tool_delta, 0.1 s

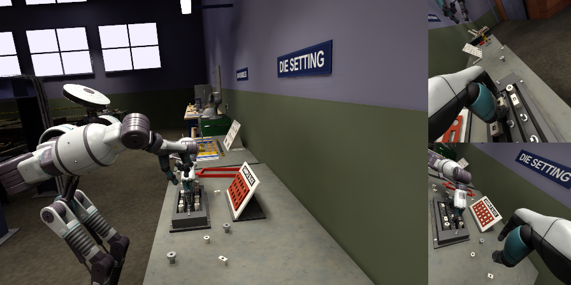R -144 314 899, 14 98 14, 69 -20 69, 16, tips 21 33 153, 23 84 155, 9 54 93. L -167 538 1234, -1 100 -4, -11 4 99, 8, tips 21 -38 153, 24 -77 154, 9 -55 80. Base. Camera 1497, -2 22 98, 100 8 0

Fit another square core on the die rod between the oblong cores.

R500500500500500500499t500500500i500500500m499500500 L500500508500500500492t501487496i502513496m500500500 B500500500
